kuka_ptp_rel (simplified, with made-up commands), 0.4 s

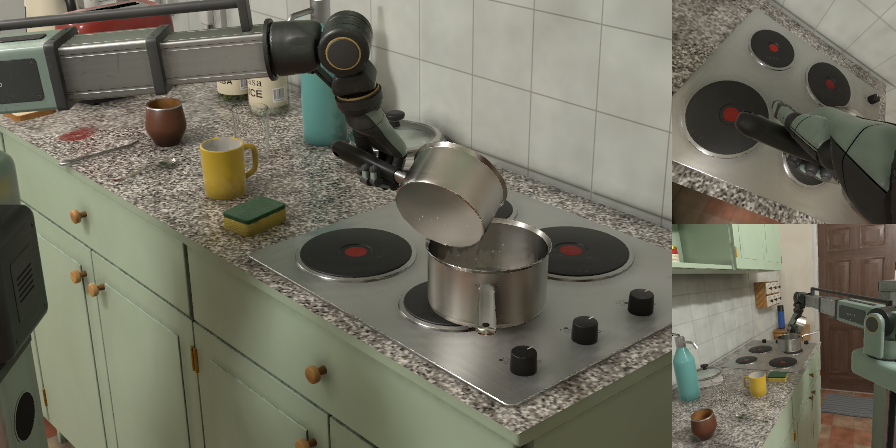R joints 90 95 119 125 8 -84 -38, 72 -649 1051, -25 32 -92, 56 -72 -40, 0, tips 64 96 79, 21 47 84, 5 40 75, -12 42 72. Torso joints 715. Camera -1401 -820 1672, 90 12 -41, 12 -99 -4

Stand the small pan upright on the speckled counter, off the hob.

PTP_REL {A1 -4.53, A2 -0.37, A3 -19.1, A4 -19.2, A5 7.43, A6 4.94, A7 2.17}
GRIP(0.3)
